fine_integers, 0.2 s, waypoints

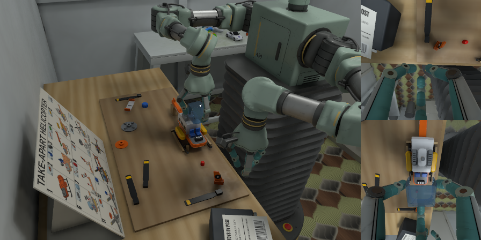R 388 52 166, -1 -2 -100, -88 48 0, 64, tips 0 -40 146, 36 20 147, -35 20 146. L 350 293 123, 0 0 -100, 52 -86 0, 23, tips 0 19 147, 17 -10 147, -17 -9 146. Base. Camera 733 745 686, -31 -75 -58, -93 37 2
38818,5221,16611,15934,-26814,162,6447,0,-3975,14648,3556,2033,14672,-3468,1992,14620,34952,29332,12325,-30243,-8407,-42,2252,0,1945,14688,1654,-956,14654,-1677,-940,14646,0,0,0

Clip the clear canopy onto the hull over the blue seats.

38771,5695,10680,15748,-27036,79,4985,0,-3412,14504,2823,1494,14540,-2903,1641,14495,34985,29210,12352,-30237,-8403,-43,2271,0,1905,14719,1671,-950,14678,-1722,-944,14694,6,13,5
